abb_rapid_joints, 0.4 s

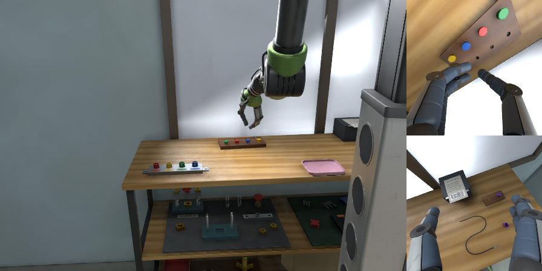R joints 2 -3 106 43 -64 70, 606 -174 203, 71 -6 -71, -9 -100 0, 126, tips 0 -75 146, 12 74 147, -12 74 147. L joints 5 18 70 -41 -58 -109, 647 338 91, 19 6 -98, 48 87 14, 12, tips 0 15 145, 12 -14 146, -12 -14 147. Torso joints 736. Base. Camera -615 285 494, 92 18 -34, 18 -98 -3
T_ROB_R: MoveAbsJ [1.7,-3.1,106.0,43.0,-63.6,70.5], vmax, fine, tool0;
T_ROB_R: g_MoveTo 126.1;
T_ROB_R: Set_thumb [0.0,-74.9,145.6];
T_ROB_R: Set_index [11.5,73.7,146.7];
T_ROB_R: Set_middle [-11.5,73.6,146.7];
T_ROB_L: MoveAbsJ [5.0,17.7,70.0,-41.1,-58.0,-108.5], vmax, fine, tool0;
T_ROB_L: g_MoveTo 12.3;
T_ROB_L: Set_thumb [0.0,15.2,145.5];
T_ROB_L: Set_index [11.5,-14.1,146.4];
T_ROB_L: Set_middle [-11.5,-14.4,146.8];
Set_torso [735.9];
Set_base [0.0,0.0,0.0];

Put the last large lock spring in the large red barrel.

T_ROB_R: MoveAbsJ [1.7,-3.3,106.3,43.1,-63.6,70.5], vmax, fine, tool0;
T_ROB_L: MoveAbsJ [2.2,32.9,42.3,-40.4,-57.1,-106.4], vmax, fine, tool0;
T_ROB_L: g_MoveTo 12.8;
T_ROB_L: Set_thumb [0.0,15.4,145.5];
T_ROB_L: Set_index [11.5,-14.7,146.9];
T_ROB_L: Set_middle [-11.5,-14.6,146.9];
